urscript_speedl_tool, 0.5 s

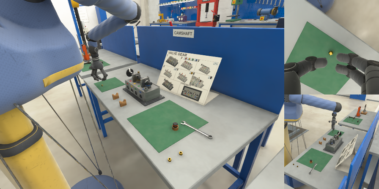R -409 484 1229, 0 100 0, -88 0 47, 20, tips 0 -22 159, 15 20 160, -15 20 160. Camera 539, -5 47 88, 100 10 0

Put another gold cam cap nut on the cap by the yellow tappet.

speedl(in_tool([-0.002, -0.005, 0.010, 0.00, 0.01, 0.13]), a=5)
rq_move(223)
set_thumb([0.000, 0.000, 0.000])
set_index([0.000, 0.000, 0.000])
set_middle([0.000, 0.000, 0.000])
